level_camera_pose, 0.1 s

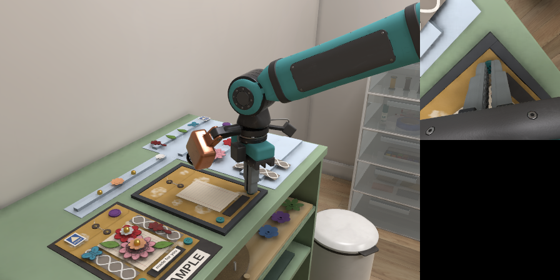R 85 479 781, 0 100 -1, 43 -1 -90, 6. Camera 494, -1 42 91, 100 2 0
R521620445500600499543499410006

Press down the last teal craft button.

R522614447499600500535500406008
